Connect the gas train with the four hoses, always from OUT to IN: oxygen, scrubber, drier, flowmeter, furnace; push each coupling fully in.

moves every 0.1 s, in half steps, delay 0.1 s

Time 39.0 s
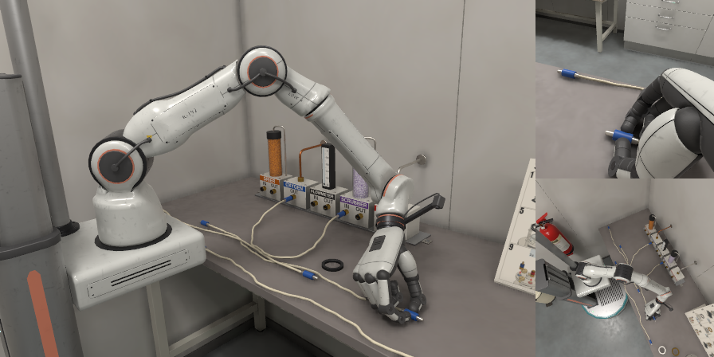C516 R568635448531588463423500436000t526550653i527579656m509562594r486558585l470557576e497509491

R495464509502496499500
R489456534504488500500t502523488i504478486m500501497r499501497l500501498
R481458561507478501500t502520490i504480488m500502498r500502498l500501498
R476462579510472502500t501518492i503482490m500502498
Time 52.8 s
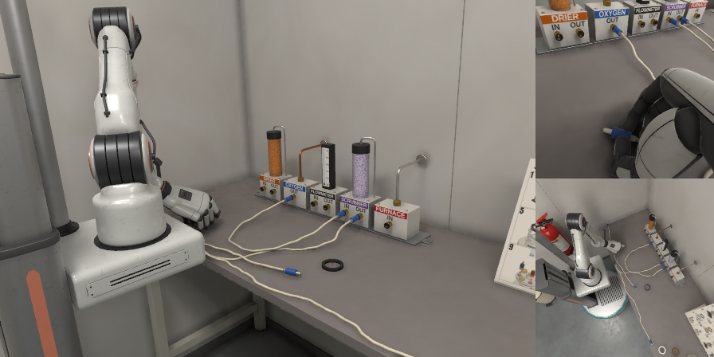C516 R439635594505587548599500489000t526552653i526581655m509562597r486557587l470557578e407481538

R502498499
R504484498m500501496r500501496l500501497
R504468500503502503500t501523487i504479488l500501497
R511462506509504511500t501519490i504483491m500501496r499501497l500501497
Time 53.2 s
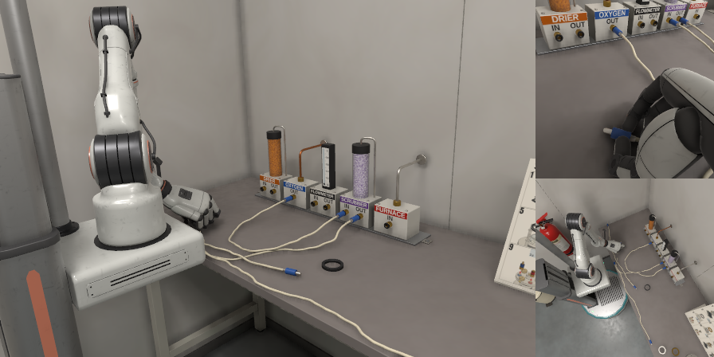C516 R439634594505588548599500489000t526552654i526581655m509562592r486558583l470558575e408480537

R518468511516508517500t500515492i502487493m500501496r499501497l500501497
R523474518521512521500t500511494i498490495r499502498
R524476520520514526500t502512494i495490495m500502499l500501499
R528478523521514528500t504515493i502487494m500501501r500503500l500500501
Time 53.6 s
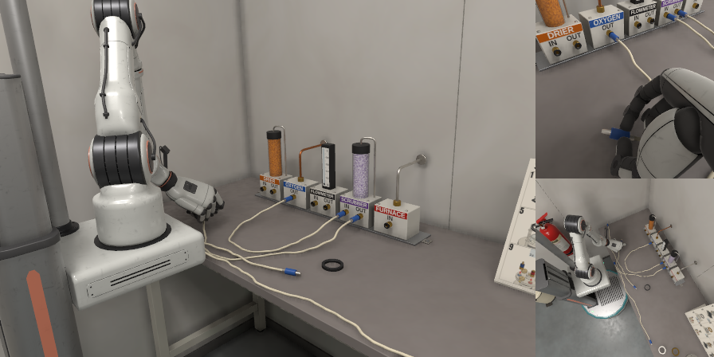C516 R442627597499582557598513484000t524552654i527581655m509564587r486559579l469560571e414475530

R530482522519514529500t504518491i503484491
R530486522518514529500t504520489i503482489
R529488524516514530500t504522488i504479488m500500501
R529492524513514529500t505524486i505477486
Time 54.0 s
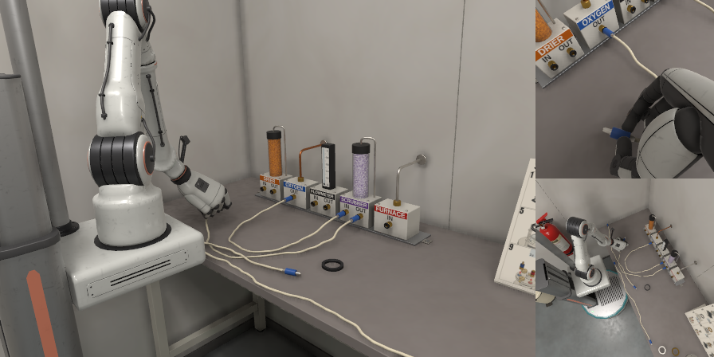C516 R448622604489571570590536478000t524552653i526581656m509565588r486562579l468560572e421472525

R530492528511514530500
R531492530510514531500t504526486i505476486
R532494532508514532500t504526486
R528496529503512527500
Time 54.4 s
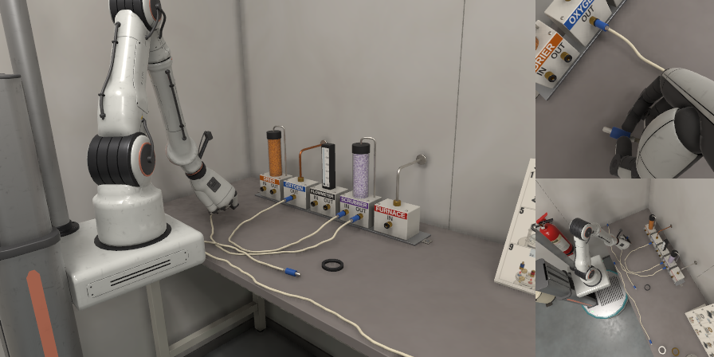C516 R454620611482560578577558473000t525553653i526581655m509565589r486562579l468560572e428472524

R525496526500510524500
R525498526496508521500
R528500529493508519500
R529502531490508518500
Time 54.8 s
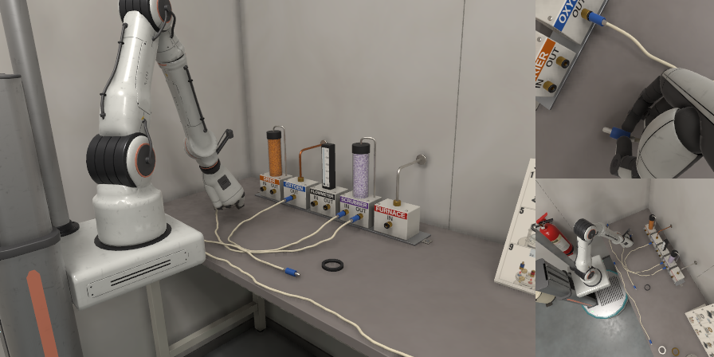C516 R460620617477556580561572467000t524553654i526581656m509565589r486562579l468560572e433473525

R525502526488508512500
R522502521487506506500
R524502520486508502500t505523487i505478487m500500499
R529504524484508498500t504519490i503482490m500500498r499501498l500501499
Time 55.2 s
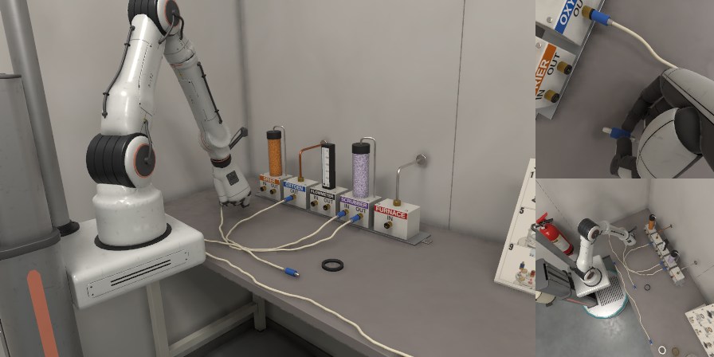C516 R465621623476560577552574458000t524553654i526581656m509565589r486562579l468560572e436475528

R528506529480508494500t504518491i504483491m500500499r499501499l501500499
R527506532477510488500t503515493i503485493l501500500
R522506530478512481500t504518491i503483491m500500501
R519508529480512474500t503521488i500480488r500499501
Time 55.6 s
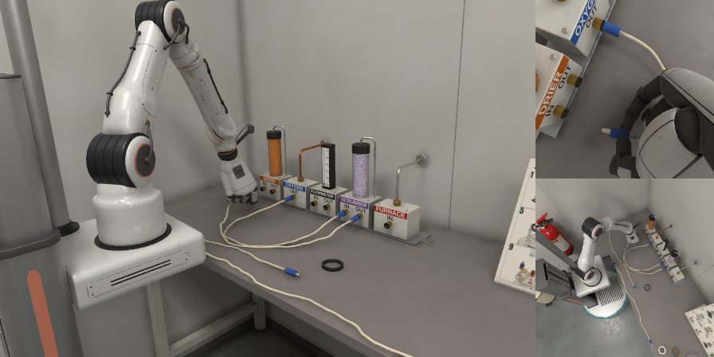C516 R472623628483571568551565444000t525553654i530581656m509565587r485562578l468560571e438480535

R518508529482510471500t504523487i503478487l501499501
R513508523489510470500t505526485i504475484
R511506519493508475500
R514504520497506484500
